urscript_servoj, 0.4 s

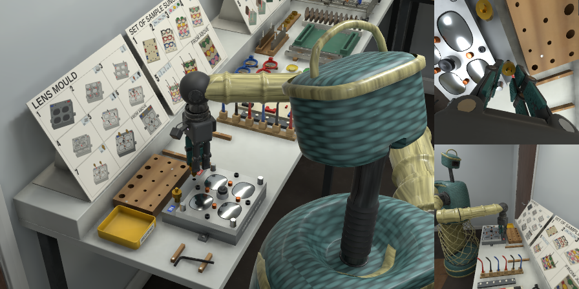R joints 93 35 88 97 -88 -89 -26, 791 -89 96, 0 1 -100, 100 -4 0, 25. Torso joints 585. Base. Camera -404 477 1115, 72 -37 -59, -47 -88 -1
servoj([1.6293, 0.6191, 1.5358, 1.6910, -1.5301, -1.5544, -0.4563])
rq_move(198)
set_torso([0.585])
set_base([0.000, 0.000, 0.0000])

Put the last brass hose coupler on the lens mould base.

servoj([1.6193, 0.6187, 1.5181, 1.6903, -1.5413, -1.5311, -0.4569])
rq_move(255)
set_base([0.000, 0.000, 0.0001])
